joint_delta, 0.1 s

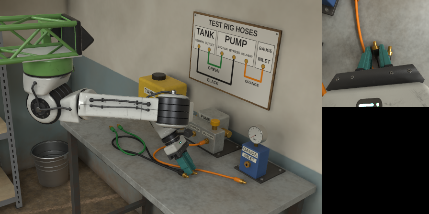R joints 47 94 -112 110 -126 88 125, 804 -92 19, 34 -50 -80, -82 -57 0, 23. Torso joints 389. Base. Camera 45 -1106 789, 48 79 -38, 86 -51 4

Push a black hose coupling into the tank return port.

R497499500509499505506500
